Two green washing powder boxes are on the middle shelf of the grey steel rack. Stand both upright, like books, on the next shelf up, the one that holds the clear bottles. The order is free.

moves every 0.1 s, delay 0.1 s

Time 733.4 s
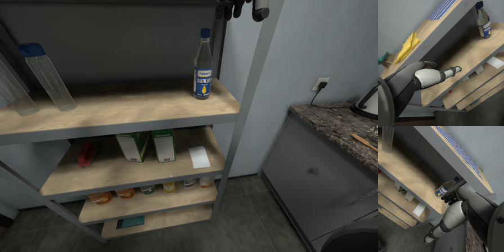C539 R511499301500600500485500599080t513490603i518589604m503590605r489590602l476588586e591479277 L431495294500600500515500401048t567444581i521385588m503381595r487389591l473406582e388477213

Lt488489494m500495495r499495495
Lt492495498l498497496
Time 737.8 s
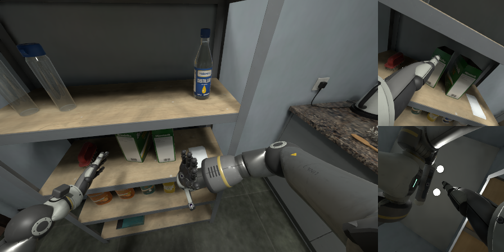C539 R484579294430446452559419504024t546587563i522618585m504629585r485622582l467602573e562578304 L436603318577539551554502416024t547413563i522382585m503371585r485378582l467399574e409606200

R499531549473503484500e507521481 L521516518511497498500
R498530550474503485500e502510491 L520515518510498497500
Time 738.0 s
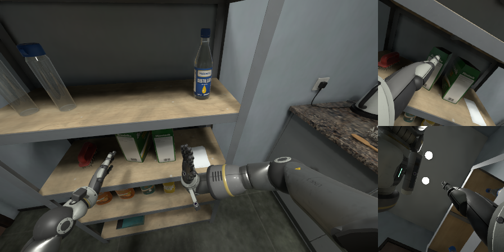C539 R484586304423446466550416520024t546587563i522618585m504629585r485622582l467602573e565586298 L441607322576533556557509418024t547413563i522382585m503371585r485378582l467399574e416609201

R497528552474503485500e500504496 L518515518509498497500
R497526551475502486500e499501499 L517513518508497497500
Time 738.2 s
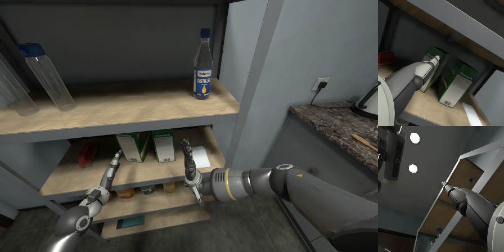C539 R484593316417450477541416537024t546587563i522618585m504629585r485622582l467602573e565588296 L446610326576527560558514420024t547413563i522382585m503371585r485378582l467399574e419611204

R497523549477502487500 L516510517507498497500
R496519541482502489500 L513508514506499498500
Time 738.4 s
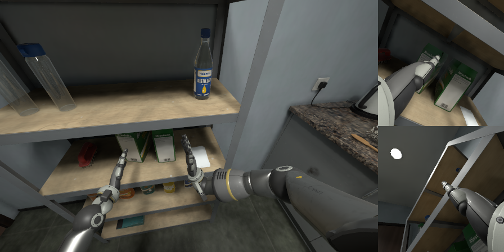C539 R484600327412455488533421552024t546587563i522618585m504629585r485622582l467602573e565589295 L450613330575521563560518422024t547413563i522382585m503371585r485378582l467399574e422613207

R495513532487501491500 L508506511504499499500
R496506519492500494500 L504504506502499499500
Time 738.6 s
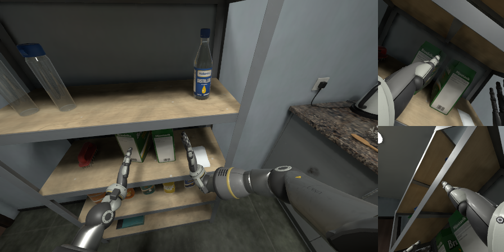C539 R483605336408461495527427563024t546587563i522618585m504629585r485622582l467602573e564589295 L453614333575517564561521423024t547413563i522382585m503371585r485378582l467399574e422613211

R499502507 L502501502501500499500
hold
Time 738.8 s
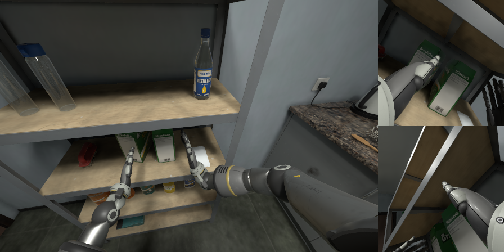C539 R482607341406465497524430568024t546587563i522618585m504629585r485622582l467602573e564588296 L454615335574515565562522424024t547413563i522382585m503371585r485378582l467399574e422614212

R499500500500501500500
R499499500
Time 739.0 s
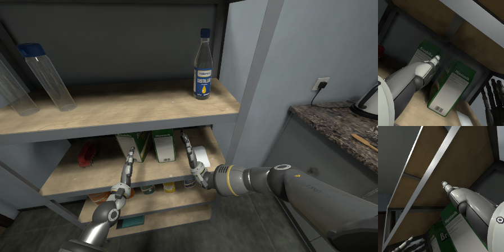C539 R483607342406466497523431568024t546587563i522618585m504629585r485622582l467602573e564588296 L454615335575515565562521424024t547413563i522382585m503371585r485378582l467399574e421613213

hold
R499502505498500499500 L503502505502500499500
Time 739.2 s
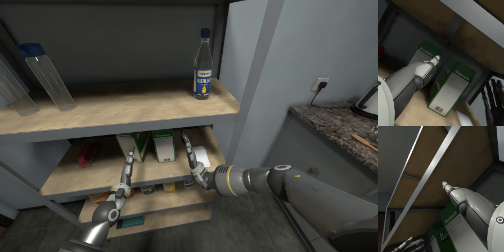C539 R482607342406465498524431568024t546587563i522618585m504629585r485622582l467602573e564589296 L454615335575515565562521424024t547413563i522382585m503371585r485378582l467399574e421613213

R498506512495500497500 L509504512504500498500
R497510521490500495500 L515506522506501497500
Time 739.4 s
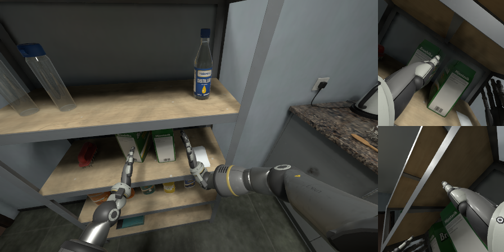C539 R482607342406466498524432569024t546587563i522618585m504629585r485622582l467602573e564589296 L454616336575513565562522424024t547413563i522382585m503371585r485378582l467399574e421613214

R496514530486500493500e493495506 L519506530509504495500
R494518536484500491500e490494508 L516507537510507494500
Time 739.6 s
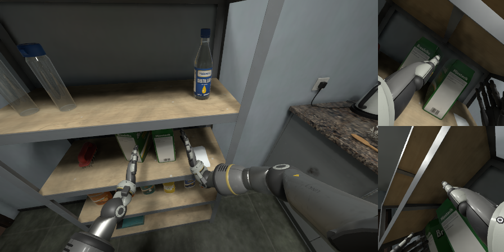C539 R482609347405469501521436574024t546587563i522618585m504629585r485622582l467602573e563588297 L458617340575509565562524425024t547413563i522382585m503371585r485378582l467399574e420613220

R492519539482500490500e488494508 L509510543510509494500
R492519536483501491500e487495507 L503511544508511495500
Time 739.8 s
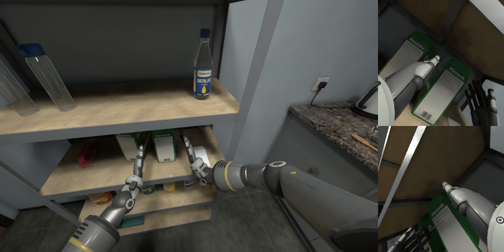C539 R480613355403475504517444581024t546587563i522618585m504629585r485622582l467602573e560587298 L462618348579500561559527424024t547413563i522382585m503371585r485378582l467399574e414610233

R493516532485501492500e486495506 L497510543506512497500
R493513526487501493500e487496504 L495508538504512498500
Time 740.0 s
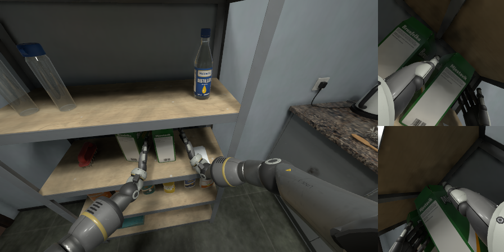C539 R479617363402482507514454588024t546587563i522618585m504629585r485622582l467602573e557586300 L463620357583493555554530421024t547413563i522382585m503371585r485378582l467399574e412605249

R495509520491501495500e489496503 L497504530502510499500
R497506511495501497500 L499502518500506500500
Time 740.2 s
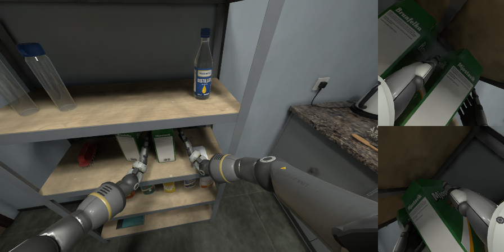C539 R477621369401488508512463592024t546587563i522618585m504629585r485622582l467602573e554585301 L462622366588489546547532418024t547413563i522382585m503371585r485378582l467399574e415599262

R498502504498501498500 L499501508
hold
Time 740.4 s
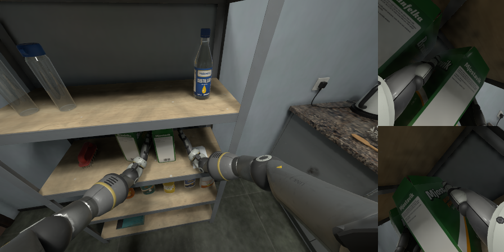C539 R476622371401491509512466593024t546587563i522618585m504629585r485622582l467602573e552585301 L462622370590489541543532416024t547413563i522382585m503371585r485378582l467399574e418596269

R501500500500500500500 L500500500500500501500
hold
